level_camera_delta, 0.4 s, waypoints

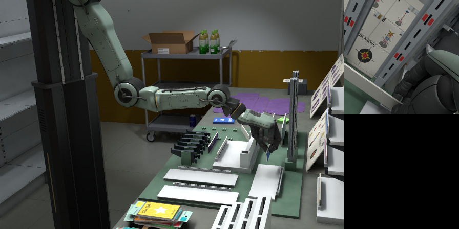R 321 596 1452, 24 97 -4, 92 -24 -30, 0, tips 19 47 148, 30 65 150, 9 64 149, -13 52 67. Base. Camera 705, -1 30 95, 100 5 0

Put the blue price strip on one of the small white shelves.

R506520416500500500500t500511496i499495498m499495497r500500500
